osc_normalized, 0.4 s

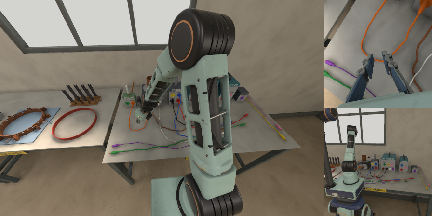R 474 247 879, 29 31 -91, 73 -69 0, 26. Base. Head -4 46. Camera 1 129 1482, 69 -5 -72, -7 -100 0

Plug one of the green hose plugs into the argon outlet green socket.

[-0.543, 0.479, -0.048, -0.001, 0.000, 0.652, 0.62, 0.000, 0.000, 0.000, 0.000, 0.000]
